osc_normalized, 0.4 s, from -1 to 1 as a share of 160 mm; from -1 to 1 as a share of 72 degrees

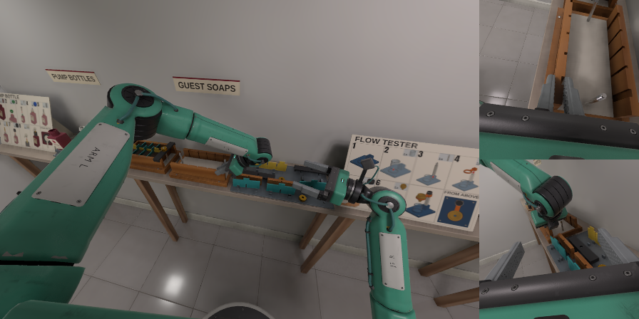R 516 -168 981, 48 87 -7, 87 -49 -2, 110. L 606 128 885, 11 77 -62, 99 -13 0, 13. Base. Camera 139 6 1350, 76 6 -65, 8 -100 0

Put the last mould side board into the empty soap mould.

[0.000, 0.000, 0.000, 0.000, 0.000, 0.000, -1.00, 0.000, 0.004, -0.005, 0.000, 0.000, 0.000, 1.00, 0.000, 0.000, 0.000]
